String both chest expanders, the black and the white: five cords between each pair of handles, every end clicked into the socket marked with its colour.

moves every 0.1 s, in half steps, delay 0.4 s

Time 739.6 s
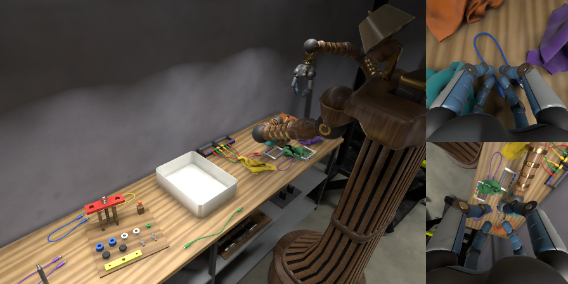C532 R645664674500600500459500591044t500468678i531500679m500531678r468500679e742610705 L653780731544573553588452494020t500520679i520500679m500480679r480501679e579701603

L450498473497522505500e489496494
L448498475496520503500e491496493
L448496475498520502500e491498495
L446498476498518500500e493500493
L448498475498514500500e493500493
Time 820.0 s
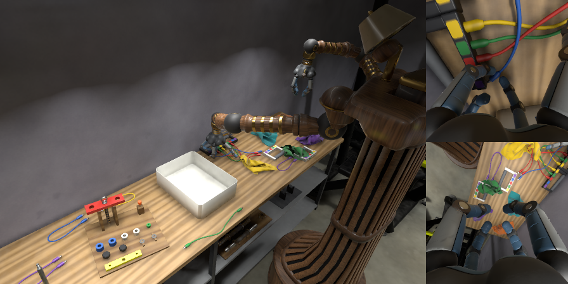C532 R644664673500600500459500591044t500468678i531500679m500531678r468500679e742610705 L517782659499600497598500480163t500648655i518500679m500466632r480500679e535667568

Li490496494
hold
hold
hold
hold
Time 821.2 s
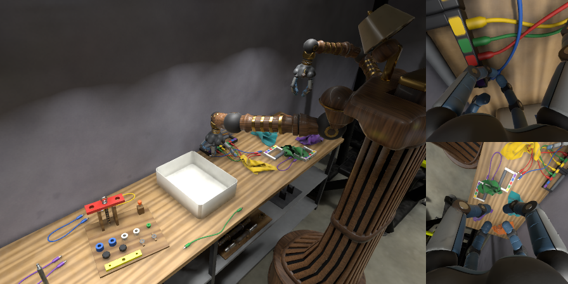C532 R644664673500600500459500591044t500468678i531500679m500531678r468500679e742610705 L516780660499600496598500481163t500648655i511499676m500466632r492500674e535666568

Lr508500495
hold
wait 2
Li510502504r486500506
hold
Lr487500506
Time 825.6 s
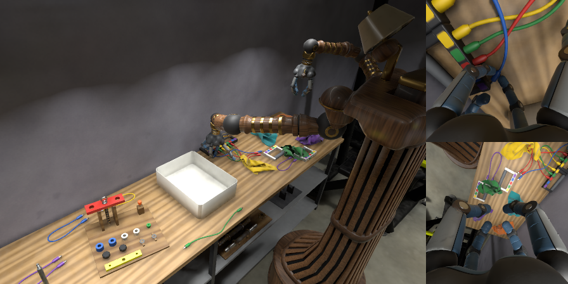C532 R644664673500600500459500591044t500468678i531500679m500531678r468500679e742610705 L516782659500600500590500456163t500648655i517500679m500466632r483500679e535667566

Li494499498r507501497
Li493499496
Lr507500495
hold
hold
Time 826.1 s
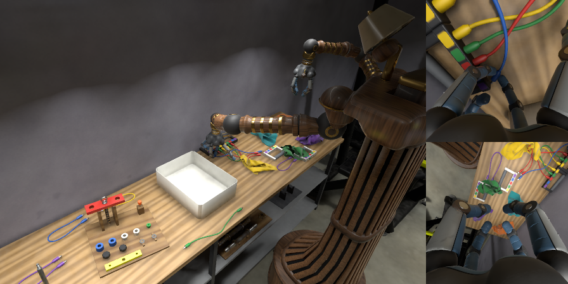C532 R644664673500600500459500591044t500468678i531500679m500531678r468500679e742610705 L516781660500600500590500456163t500648655i515500680m500466632r485500680e534667566

L505498495
L507498491
L510498488
L512498486
L514498484
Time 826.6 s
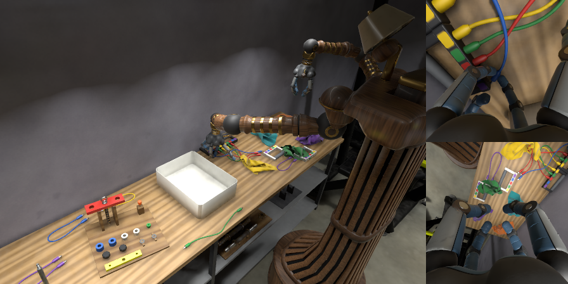C532 R644664673500600500459500591044t500468678i531500679m500531678r468500679e742610705 L516782659500600500590500456163t500648655i515500679m500466632r485500679e535667566

L512498486e499498494
L510498488e500500498
L509498491e500502502
Le503504504
hold
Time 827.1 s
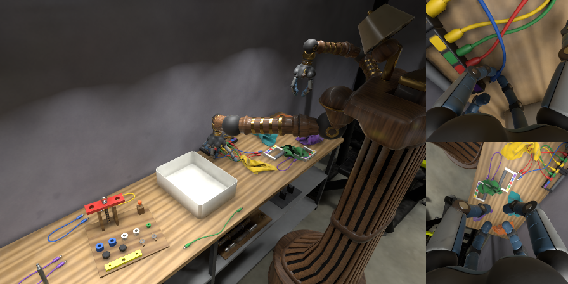C532 R644664673500600500459500591044t500468678i531500679m500531678r468500679e742610705 L519782656499600500590500456163t500648655i515499679m500466632r486500678e533667562

hold
hold
Li505500500r492500500
Li507500500
Li508500500r492500500
Li504500501r496500501
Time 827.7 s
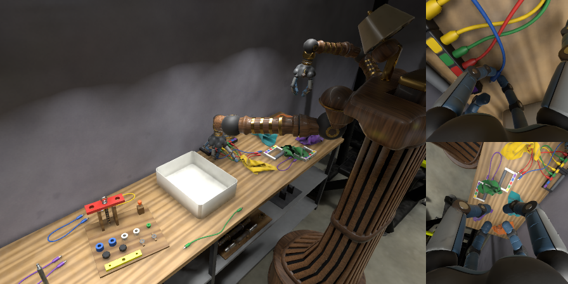C532 R644664673500600500459500591044t500468678i531500679m500531678r468500679e742610705 L520782655500600500590500456163t500648655i515499679m500466632r486500678e532666561

Li500501500r500500501
Lr502500501
Lr503500500
Li499500500
hold
hold
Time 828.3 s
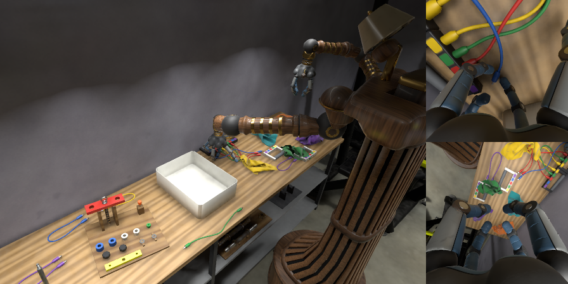C532 R644664673500600500459500591044t500468678i531500679m500531678r468500679e742610705 L520782655500600500590500456163t500648655i521500679m500466632r478500679e532666561

L502496498500492500500
L502496498500484500500
L500496498500478500500
L500496500500472500500e504500512
L502498500500468500500
L502498498500468500500
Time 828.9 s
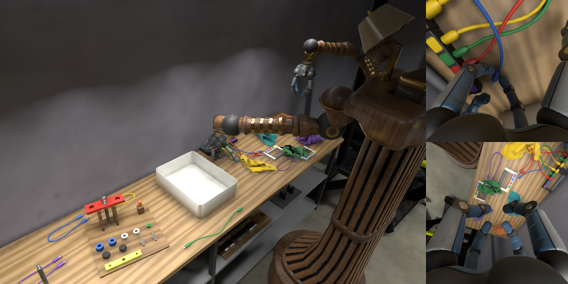C532 R644664673500600500459500591044t500468678i531500679m500531678r468500679e742610705 L520781655500600500591500459163t500648655i520500679m500466632r480500679e532666561

L500498498502470500500
L500498498502474500500
L502502498500484500500
L502504498
L502502500
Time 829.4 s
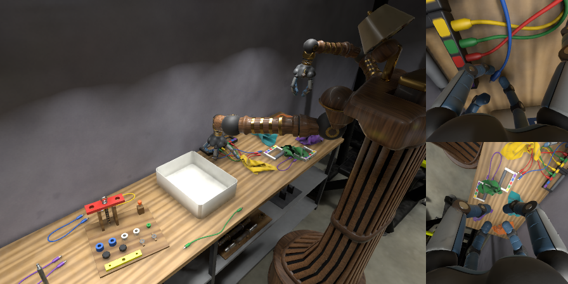C532 R644664673500600500459500591044t500468678i531500679m500531678r468500679e742610705 L520781655500600499599500484163t500648655i520500679m500466632r480500679e532666561

hold
hold
hold
Li501499500
Lr500501500
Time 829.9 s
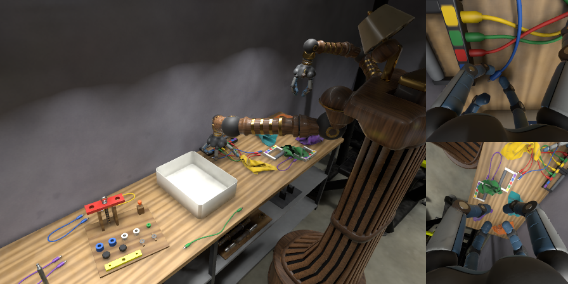C532 R644664673500600500459500591044t500468678i531500679m500531678r468500679e742610705 L519782655500600500600500498163t500648655i520500679m500466632r480500679e532667560

hold
hold
Li488500495r512500495
hold
hold
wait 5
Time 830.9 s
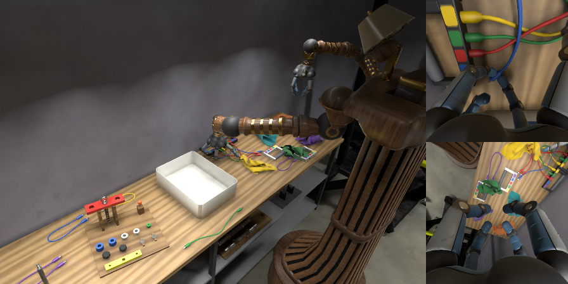C532 R644664673500600500459500591044t500468678i531500679m500531678r468500679e742610705 L519782655500600500600500497163t500648655i514499677m500466632r486500677e533667561

hold
L502492498
L502484498
L502478500e499484510
L502478500e499484510
Le503500506
L504496497
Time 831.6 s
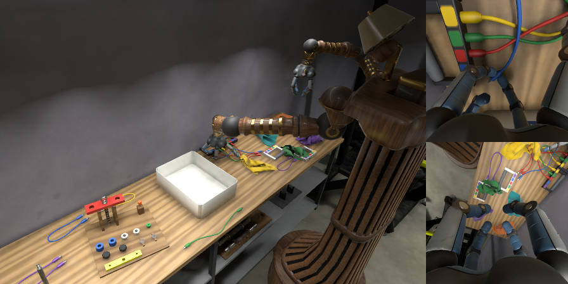C532 R644664673500600500459500591044t500468678i531500679m500531678r468500679e742610705 L519782655500600500600500497163t500648655i514499677m500466632r486500677e532667560

hold
hold
hold
hold
hold
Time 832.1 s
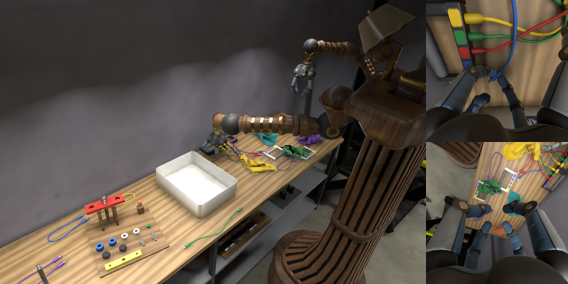C532 R644664673500600500459500591044t500468678i531500679m500531678r468500679e742610705 L519778655500600500600500497163t500648655i514499677m500466632r486500677e532664560

L502496502500508500500
L505498503500518500500
L507500505500526502500
L509498507500532502500
L509498507500534500500e505498519
L509498507500534500500
L507498507500534500500
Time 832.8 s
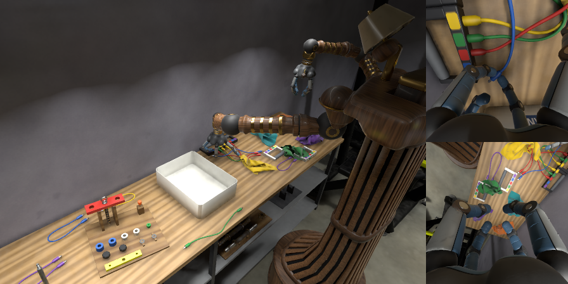C532 R644664673500600500459500591044t500468678i531500679m500531678r468500679e742610705 L520778655500600500599500488163t500648655i514499677m500466632r486500677e532664560

L509500505500534500500
L509500505500534500500
L509498507500534500500
L507498507500534500500
L505500507502532500500e506504515
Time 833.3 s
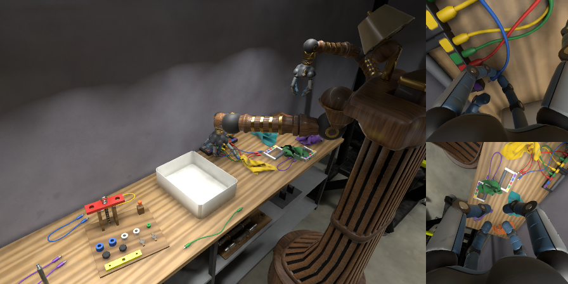C532 R644664673500600500459500591044t500468678i531500679m500531678r468500679e742610705 L521778657500600500591500459163t500648655i514499677m500466632r486500677e532664562

L497506507507528493500e505512503
L487508506510522488500
L485508506509512491500
L491504505506504497500
L496500503502502500500
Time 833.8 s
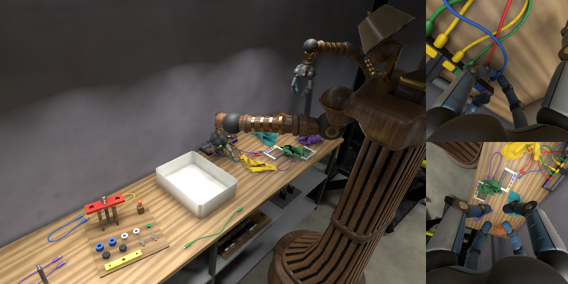C532 R644664673500600500459500591044t500468678i531500679m500531678r468500679e742610705 L523779659500600500573500431163t500648655i514499677m500466632r486500677e533664564

hold
hold
hold
hold
hold
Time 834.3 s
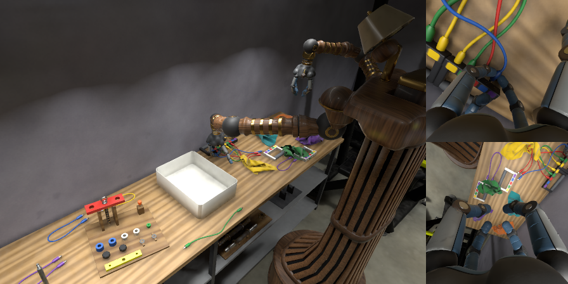C532 R644664673500600500459500591044t500468678i531500679m500531678r468500679e742610705 L520781661507600506564500423163t500648655i514499677m500466632r486500677e534668563

hold
L502498502
L503498504
hold
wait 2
L500498498
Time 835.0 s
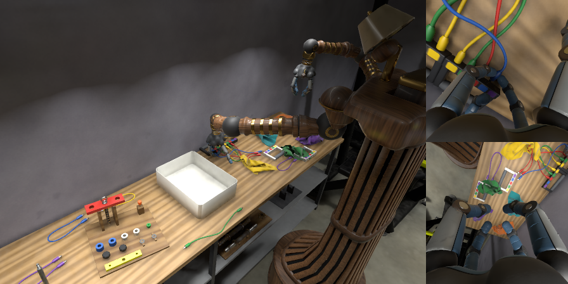C532 R644664673500600500459500591044t500468678i531500679m500531678r468500679e742610705 L520781662507600506564500423163t500648655i514499677m500466632r486500677e534668563

L500498500500502500500
L500498500
L498498502
L498498502
L498498502
hold
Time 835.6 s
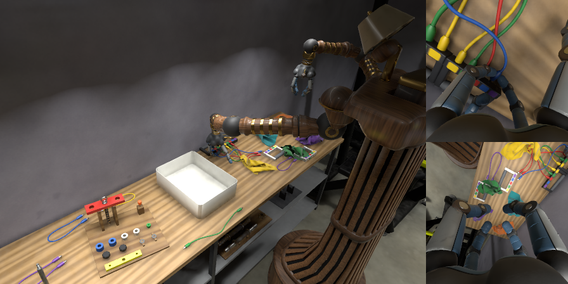C532 R644664673500600500459500591044t500468678i531500679m500531678r468500679e742610705 L520781662507600506564500423163t500648655i514499677m500466632r486500677e534669564

L500498500
Li496499498
Lr503499498
hold
hold
